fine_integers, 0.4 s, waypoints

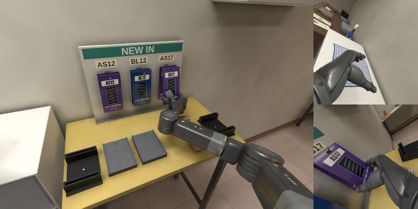R 691 -385 107, 98 -8 -18, -8 -100 2, 86, tips 16 -2 126, 20 99 126, 4 98 126, -13 99 122, -28 97 106. L 594 318 220, 98 -1 -18, -1 -100 1, 96, tips 15 12 123, 21 -105 124, 4 -106 126, -13 -107 122, -28 -105 102. Base. Head -24 29. Camera 126 -37 500, 75 -36 -56, -40 -91 4
69134,-38541,10722,23713,-726,19653,8600,1557,-221,12560,2044,9928,12620,376,9830,12600,-1263,9851,12232,-2799,9716,10604,59436,31847,21958,24023,37,20036,9600,1532,1233,12299,2100,-10505,12445,379,-10630,12566,-1306,-10691,12191,-2809,-10498,10182,0,0,0,-4187,5012

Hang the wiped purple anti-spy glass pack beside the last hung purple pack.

71916,-38680,10322,22428,-809,21201,7056,1357,1879,12660,2044,9329,12720,397,9120,12532,-1242,9413,12287,-2804,9799,10607,59459,31902,22056,24018,30,20049,9553,1534,1238,12320,2097,-10593,12438,387,-10580,12559,-1302,-10688,12194,-2816,-10526,10178,-1,-11,-1,-4185,5011
